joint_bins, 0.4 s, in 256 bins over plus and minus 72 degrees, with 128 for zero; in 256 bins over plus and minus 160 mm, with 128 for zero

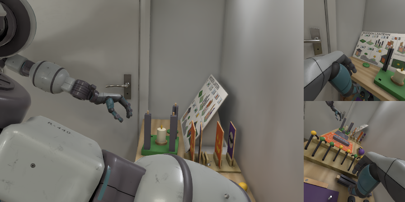R joints 81 70 -103 75 146 -50 -94, 618 -509 885, 6 13 -99, 40 91 14, 42, tips 21 27 153, 29 89 155, 6 89 154. L joints -43 61 19 122 -5 -26 115, 466 494 914, 52 -38 -76, -75 -63 -19, 40, tips 22 -28 153, 30 -88 154, 5 -88 155. Torso joints 561. Base. Camera 335 -972 1414, 17 95 -27, 98 -17 2

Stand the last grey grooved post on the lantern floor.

125 124 130 122 129 124 121 90 128 128 128 128 128 128 128 128 128 128 128 128 128 128 128 128 85 128 128 128 128 128 128 128 128 128 128 128 128 128
